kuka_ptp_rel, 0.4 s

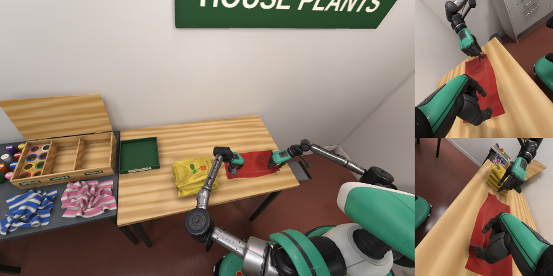R joints 70 47 -72 93 97 -60 -46, 508 -104 43, 1 0 -100, 14 99 0, 22, tips 15 21 124, 15 73 126, 7 43 75, -10 40 66, -22 39 59. L joints 71 49 -65 89 100 -69 -52, 525 149 78, 1 1 -100, -12 99 1, 17, tips 15 -24 124, 15 -69 126, 6 -44 74, -10 -40 66, -21 -39 60. Torso joints 234. Base. Camera 73 516 971, 60 -24 -76, -26 -96 10

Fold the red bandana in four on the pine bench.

R: PTP_REL {A1 -0.38, A2 -0.44, A3 -2.40, A4 -1.40, A5 0.35, A6 2.54, A7 -1.63}
R: GRIP(22.1)
L: PTP_REL {A1 0.06, A2 0.05, A3 0.03, A4 0.09, A5 0.01, A6 -0.03, A7 0.07}
L: GRIP(17.4)
